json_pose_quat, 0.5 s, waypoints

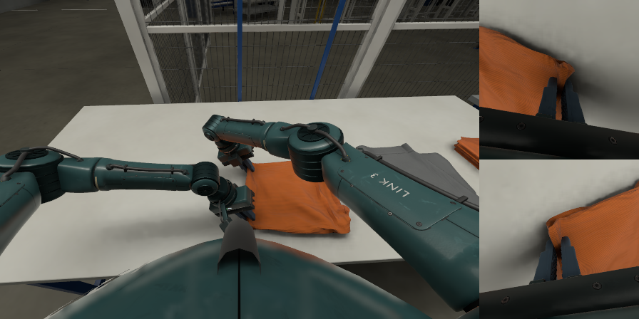R 527 -36 822, -2 -50 -87, -5 -87 50, 8. L 347 -29 822, -3 -50 -86, 5 86 -50, 9. Base. Head 0 48. Camera 107 0 1339, 67 0 -74, 0 -100 0
{"right": {"position": [0.527, -0.036, 0.822], "rotation": [0.258, 0.966, -0.027, -0.004], "gripper": 0.008}, "left": {"position": [0.347, -0.029, 0.822], "rotation": [0.007, -0.026, -0.965, 0.261], "gripper": 0.009}, "base": [0.000, 0.000, 0.000], "head": [-0.002, 0.839]}

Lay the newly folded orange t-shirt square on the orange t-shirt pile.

{"right": {"position": [0.527, -0.039, 0.834], "rotation": [0.245, 0.969, -0.027, -0.004], "gripper": 0.005}, "left": {"position": [0.346, -0.032, 0.837], "rotation": [0.007, -0.026, -0.968, 0.249], "gripper": 0.007}, "head": [-0.003, 0.839]}
